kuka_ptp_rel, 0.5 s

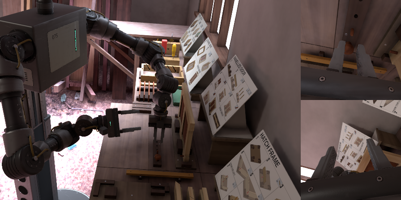R joints 35 33 -95 122 63 -22 -101, 501 -69 339, 87 48 10, 30 -36 -88, 56. L joints 63 29 -89 84 -60 -17 68, 530 159 99, 9 -24 -97, 94 35 0, 22. Torso joints 910. Base. Camera 878 -1045 1015, -28 83 -49, 93 36 7

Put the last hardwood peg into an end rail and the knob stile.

R: PTP_REL {A1 0.03, A2 0.06, A3 0.00, A4 -0.06, A5 -0.05, A6 0.03, A7 0.14}
L: PTP_REL {A1 -1.06, A2 -0.97, A3 -0.40, A4 -2.53, A5 1.54, A6 0.10, A7 -1.85}
